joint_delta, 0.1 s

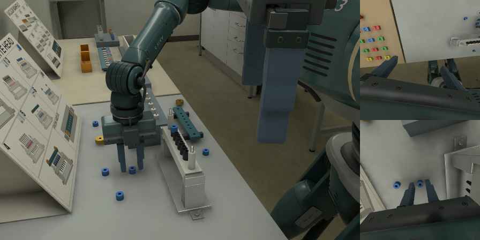R joints 99 2 -123 76 -72 61 -43, 480 13 22, 0 0 -100, -94 -34 0, 28. L joints 19 119 11 121 131 -100 33, 273 351 341, 0 0 -100, 0 -100 0, 110. Torso joints 408. Base. Camera 325 633 458, 7 -89 -46, -100 -7 0

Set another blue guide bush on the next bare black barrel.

R493498497496496495500500
